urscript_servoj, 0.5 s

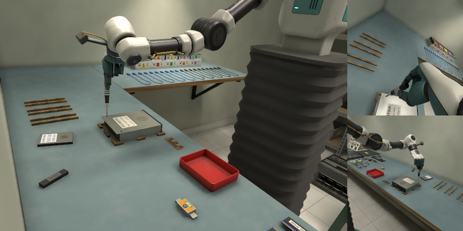R joints 50 6 37 -36 -98 108, 553 -409 961, 1 -8 -100, -40 -91 7, 3, tips 18 34 124, 16 61 125, 6 43 66, -9 41 59, -20 38 55. Torso joints 456. Base. Camera 978 338 1226, -66 -64 -40, -72 68 9
servoj([0.8659, 0.1033, 0.6437, -0.6226, -1.7077, 1.8901])
rq_move(247)
set_thumb([0.018, 0.034, 0.124])
set_index([0.016, 0.061, 0.125])
set_middle([0.006, 0.043, 0.066])
set_ring([-0.009, 0.041, 0.059])
set_little([-0.020, 0.038, 0.055])
set_torso([0.456])
set_base([0.000, 0.000, 0.0000])

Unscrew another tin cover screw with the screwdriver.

servoj([0.5634, 0.1535, 1.1765, -0.5379, -1.4931, 1.2705])
rq_move(255)
set_thumb([0.019, 0.047, 0.120])
set_index([0.018, 0.049, 0.121])
set_ring([-0.010, 0.041, 0.059])
set_little([-0.020, 0.039, 0.054])
